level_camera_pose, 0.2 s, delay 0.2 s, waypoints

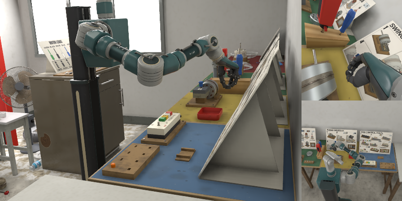R 334 300 1416, 2 100 0, 94 -2 34, 17, tips 15 30 124, 25 61 125, 5 63 125, -10 42 56, -22 42 51. Camera 383, -1 24 97, 100 6 0
R583575604502600500594498534017t500500500i500500500m500500500r500500500l500500500

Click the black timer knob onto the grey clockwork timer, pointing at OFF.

R561569574501600500595499468003t504529488i497484494m500486493r500501500l501499501
